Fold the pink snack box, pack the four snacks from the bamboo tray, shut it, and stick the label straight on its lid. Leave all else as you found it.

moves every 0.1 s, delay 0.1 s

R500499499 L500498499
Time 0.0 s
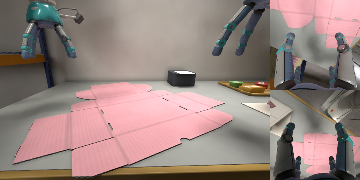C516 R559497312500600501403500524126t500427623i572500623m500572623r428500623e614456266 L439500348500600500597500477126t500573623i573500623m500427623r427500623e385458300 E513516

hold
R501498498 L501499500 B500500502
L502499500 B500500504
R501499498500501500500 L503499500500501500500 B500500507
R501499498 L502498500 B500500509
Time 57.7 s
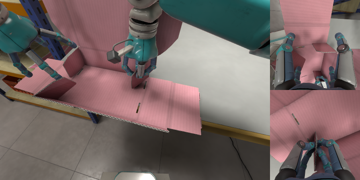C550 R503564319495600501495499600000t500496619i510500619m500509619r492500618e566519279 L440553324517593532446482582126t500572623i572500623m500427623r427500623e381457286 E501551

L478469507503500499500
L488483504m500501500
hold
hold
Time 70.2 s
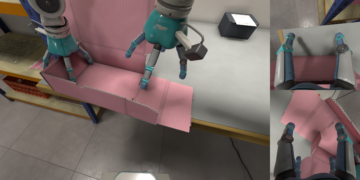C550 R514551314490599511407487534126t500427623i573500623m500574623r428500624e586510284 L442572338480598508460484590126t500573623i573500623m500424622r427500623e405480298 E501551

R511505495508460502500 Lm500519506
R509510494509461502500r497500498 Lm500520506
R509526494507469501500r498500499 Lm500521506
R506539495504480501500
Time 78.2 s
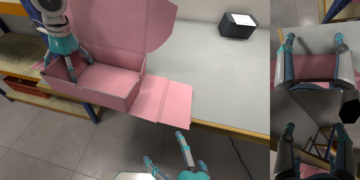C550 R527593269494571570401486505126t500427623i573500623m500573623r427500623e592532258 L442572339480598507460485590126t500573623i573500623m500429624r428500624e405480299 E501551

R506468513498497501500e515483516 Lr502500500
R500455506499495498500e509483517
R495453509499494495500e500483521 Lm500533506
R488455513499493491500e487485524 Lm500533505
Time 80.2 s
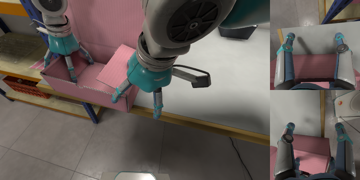C550 R505559301491596526409503458126t500427623i573500623m500574623r423500621e582499292 L442572339480598507459485590126t500573623i573500623m500429624r428500624e406480299 E501551

Rr506500503
Rm500498501r506500503 Lm500527505
Rr506500503
Rr506500503 Lr497500499
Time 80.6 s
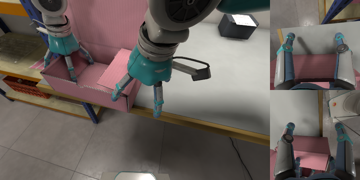C550 R505559301489597520409499458126t500427623i573500623m500573623r425500622e583498292 L442572339480598507459485590126t500573623i573500623m500429624r428500624e406480299 E501551

Rr506500503 Lm500526505
hold
Rr506500502 Lr497500498
Lr496500498
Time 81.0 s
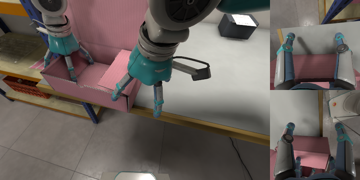C550 R505558302489597520409499458126t500427623i573500623m500573623r427500623e583498292 L442572339480598507459485590126t500573623i573500623m500429624r428500624e406480299 E501551

Lm500525505
Rr505500502
R502503502496500500500
R504498505484498502500 L498513501
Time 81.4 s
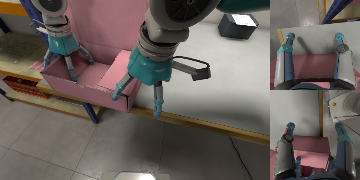C550 R505559302489598519409498458126t500427623i573500623m500573623r427500623e583498292 L442572339480598507459486590126t500573623i573500623m500429623r428500623e406480299 E501551

R505493512475497505500 Lm500524506r496500498
R504497525483498501500 L498513502r495500498
R503506533496500493500m500499500r502500501
R497515526501500485500m500501500
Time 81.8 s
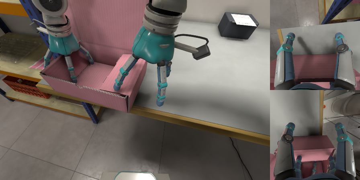C550 R506556308486599497411486456126t500427623i573500623m500571624r431500625e585496292 L442572339480598507460485590126t500573623i573500623m500428624r428500623e406480299 E501551

R493521515499500479500r499500500 Lm500524506
R495522506496500477500r498500500
R500520503494501479500r498500500 Lr499500500
R505517504495501483500r500500499
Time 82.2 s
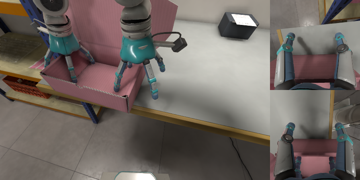C550 R505563313513599496411510455126t500427623i573500623m500573623r428500624e567494295 L442572339480598506460486591126t500573623i573500623m500427623r425500622e406480299 E501551

R507514505496500488500m500499500r501500500 Lr500500501
R505509504498500493500
R503504502 Lr501500501
Rr501500500 Lm500524505r501500500
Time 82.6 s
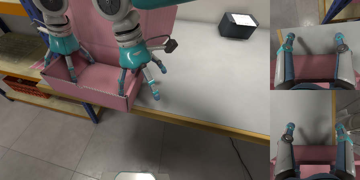C550 R507568314527596491413520455126t500427623i573500623m500574623r427500623e556495293 L442572339480598507460486590126t500573623i573500623m500427623r425500623e406480299 E501551

Rm500498500
R501501502 L497510500503499506500r502500500
R503501505499500497500 L492501501504498509500
R506501508498500494500 L487491503506497513500r503500501
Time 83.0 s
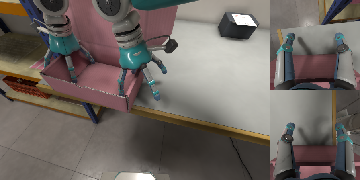C550 R507568315528596491413521455126t500427623i573500623m500574622r427500623e556495293 L442572339478597507460485590126t500573623i573500623m500428623r425500622e406480298 E501551

R507498505497500491500m500497501 L485489505507498515500r504500501
R511496501496500489500r502500501 L487491505506500514500m500515504r501500501
R515497498m500491504 L485494504504501511500m500514503
R516498496499501495500m500489505r505500503 L483496504m500514504e500495501
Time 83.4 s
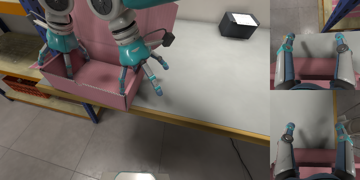C551 R509567316537592487416527453126t500427623i573500623m500579619r424500621e550494291 L439569340464592512460473588126t500573623i573500623m500431625r427500623e410478299 E501551

R514500497m500487506r507500503 L486498504r501500500e498495500
Rm500486507r508500504 Lm500515504
Rm500485507r509500504 L492499500m500515504
Rm500483507r510500504 Lm500514504r502500501
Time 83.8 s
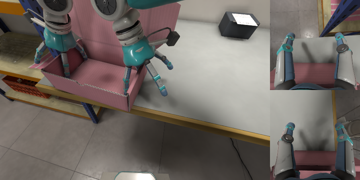C551 R511566315538591487416528454126t500427623i573500623m500579620r423500621e553494292 L437568341462591513461471587126t500573623i573500623m500430624r426500622e410476300 E501551

Rm500482507r511500505
Rm500481507 Lr503500501
Rm500481507r512500505 Lm500513503
R512500501500499498500m500480507r513500505 L497498500500500502500r503500501
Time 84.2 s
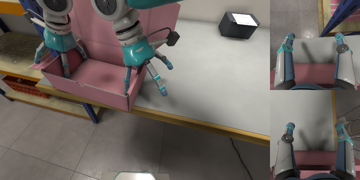C551 R511566315538591487416528454126t500427623i573500623m500578621r423500622e553494292 L437568341462591513461471587126t500573623i573500623m500429624r426500623e410476300 E501551

R530501508500495498500m500479507 L509498498500496502500m500513503
R546501515499492498500m500478507r514500505 L522499497500493502500
R552501518499491498500r515500505 L529499495500492503500m500513504r503500502
R551501519500491497500m500477506r516500504e534491506 L530499494500492503500m500513504
